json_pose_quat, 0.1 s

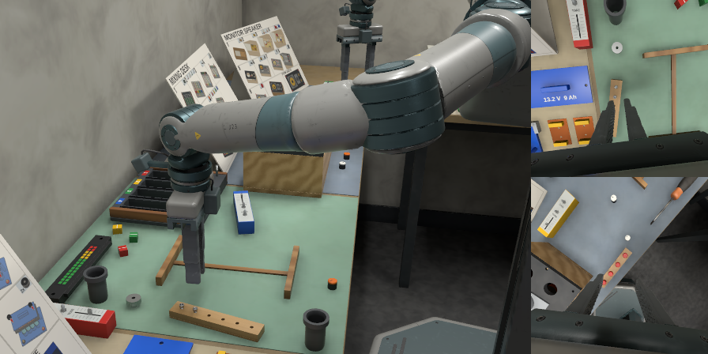R 445 -382 963, 1 0 -100, -76 -65 0, 67. L 503 594 873, 0 0 -100, 22 -98 0, 20. Base. Camera 97 1354 1451, 31 -85 -42, -94 -35 1
{"right": {"position": [0.445, -0.382, 0.963], "rotation": [0.001, -0.908, 0.419, -0.003], "gripper": 0.067}, "left": {"position": [0.503, 0.594, 0.873], "rotation": [0.002, 0.994, 0.111, -0.001], "gripper": 0.020}, "base": [0.000, 0.000, 0.000]}

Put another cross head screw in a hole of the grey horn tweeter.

{"right": {"position": [0.446, -0.382, 0.963], "rotation": [0.001, -0.908, 0.419, -0.002]}, "left": {"position": [0.501, 0.606, 0.856], "rotation": [-0.001, 0.993, 0.116, 0.001]}}
